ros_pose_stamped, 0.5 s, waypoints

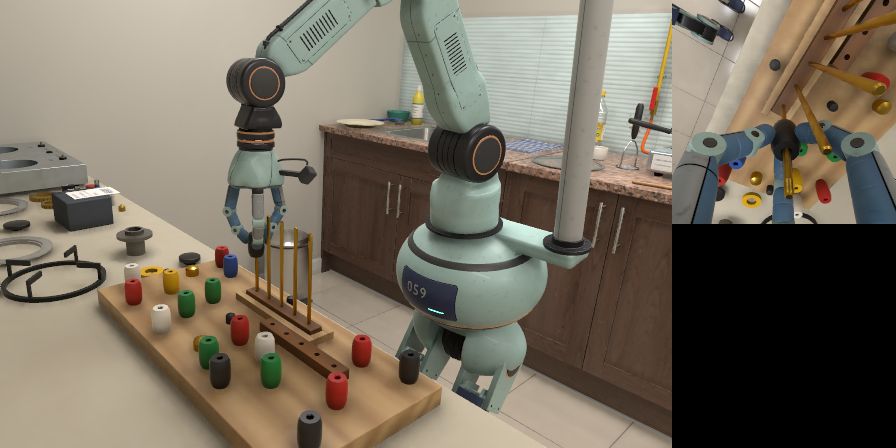R 446 -75 149, 2 2 -100, 100 0 2, 21, tips 0 -18 145, 17 10 146, -17 8 145. Base. Camera 908 625 450, -64 -70 -31, -74 67 4
pose: {position: {x: 0.4461, y: -0.0749, z: 0.1487}, orientation: {x: -0.706, y: -0.708, z: -0.013, w: 0.000}}
gripper: {position: 0.0215}
thumb: {thumb_x: 0.0000, thumb_y: -0.0177, thumb_z: 0.1455}
index: {index_x: 0.0173, index_y: 0.0101, index_z: 0.1458}
middle: {middle_x: -0.0165, middle_y: 0.0084, middle_z: 0.1452}
base: {forward: 0.0000, left: 0.0000, turn_left: 0.000}

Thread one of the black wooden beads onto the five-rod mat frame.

pose: {position: {x: 0.4453, y: -0.0748, z: 0.1155}, orientation: {x: -0.706, y: -0.708, z: -0.014, w: -0.001}}
gripper: {position: 0.0064}
thumb: {thumb_x: 0.0000, thumb_y: -0.0096, thumb_z: 0.1420}
index: {index_x: 0.0047, index_y: 0.0026, index_z: 0.1393}
middle: {middle_x: -0.0048, middle_y: 0.0045, middle_z: 0.1403}
base: {forward: -0.0001, left: 0.0000, turn_left: 0.000}
